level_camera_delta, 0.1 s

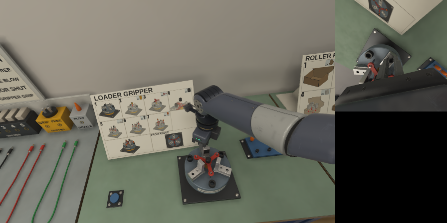R 82 551 341, 0 100 0, 54 0 84, 17. Base. Camera 683, -7 72 69, 100 10 0

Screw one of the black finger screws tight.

R499499500500444500510 B500500500
